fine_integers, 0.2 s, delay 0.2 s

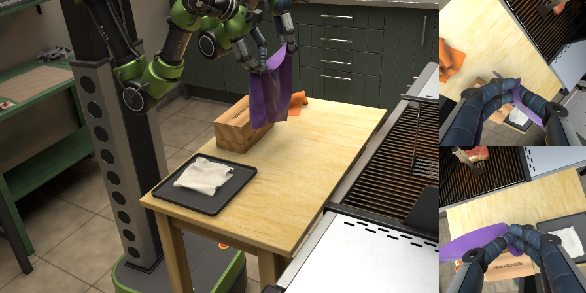R 521 -153 272, 41 3 -91, -24 -96 -14, 0, tips 0 -4 145, 12 4 146, -12 5 147. L 534 11 264, 29 -22 -93, 52 -78 35, 0, tips 0 9 145, 12 -4 144, -12 -4 144. Base. Camera 986 -1120 687, -46 73 -51, 87 47 -11
52133,-15316,27197,-29625,4009,-6242,0,0,-381,14521,1152,358,14587,-1151,540,14692,53437,1118,26438,26893,8507,3059,0,0,923,14530,1151,-418,14410,-1152,-377,14367,0,0,0

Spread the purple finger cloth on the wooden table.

52109,-15314,27207,-29622,4014,-6251,0,0,2901,12148,1151,-2088,13136,-1151,-2267,13050,53428,1115,26445,26894,8503,3057,0,0,803,14457,1152,-260,14356,-1151,-231,14310,-7,-7,-2
